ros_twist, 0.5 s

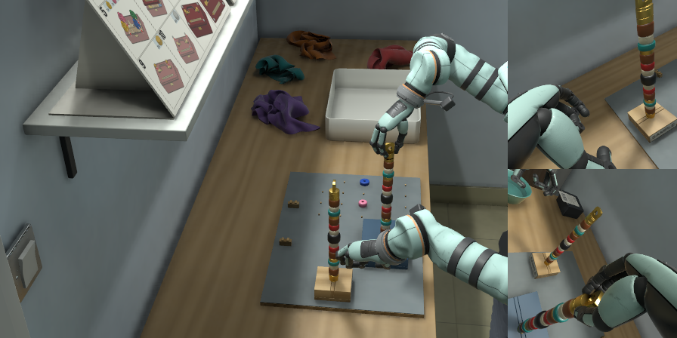R 500 4 289, 0 0 -100, 85 53 0, 15, tips 12 25 104, 18 53 104, 3 54 105. L 543 293 196, -1 -42 -91, -100 2 0, 29, tips 13 -11 91, 13 -68 91, 5 -37 62. Base. Camera 516 1463 1176, 17 -83 -54, -98 -16 -5

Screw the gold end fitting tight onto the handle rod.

right_twist: {linear: {x: 0.003, y: 0.000, z: 0.000}, angular: {x: 0.01, y: -0.01, z: -1.41}}
right_gripper: {position: 0.000}
right_thumb: {thumb_x: 0.000, thumb_y: 0.000, thumb_z: 0.000}
right_index: {index_x: 0.002, index_y: 0.001, index_z: 0.000}
right_middle: {middle_x: 0.002, middle_y: -0.002, middle_z: 0.000}
left_twist: {linear: {x: 0.000, y: 0.001, z: 0.000}, angular: {x: 0.00, y: 0.00, z: 0.00}}
left_gripper: {position: 0.029}
left_thumb: {thumb_x: 0.000, thumb_y: 0.000, thumb_z: 0.000}
left_index: {index_x: 0.000, index_y: 0.000, index_z: 0.000}
left_middle: {middle_x: 0.000, middle_y: 0.000, middle_z: 0.000}
cmd_vel: {linear: {x: 0.000, y: 0.000}, angular: {z: 0.000}}
